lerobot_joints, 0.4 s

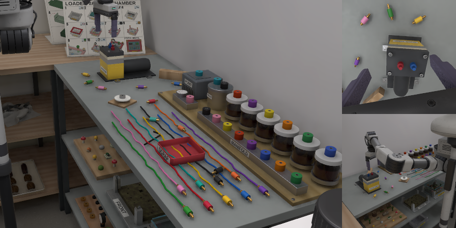R joints -77 101 78 101 77 99 146, 684 213 212, 1 1 -100, -15 99 0, 102. Torso joints 660. Base. Camera -174 -1436 680, 54 73 -41, 82 -58 5
{"j1.pos": -77.4, "j2.pos": 101.1, "j3.pos": 77.7, "j4.pos": 101.0, "j5.pos": 77.0, "j6.pos": 99.5, "j7.pos": 145.5, "grip.pos": 92, "t1.pos": 659.8, "forward.pos": 0.0, "left.pos": 0.0, "turn_left.pos": 0.0}

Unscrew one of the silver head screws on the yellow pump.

{"j1.pos": -77.1, "j2.pos": 99.9, "j3.pos": 78.9, "j4.pos": 102.5, "j5.pos": 78.2, "j6.pos": 98.3, "j7.pos": 145.0, "grip.pos": 30, "t1.pos": 659.8, "forward.pos": 0.0, "left.pos": 0.0, "turn_left.pos": 0.0}
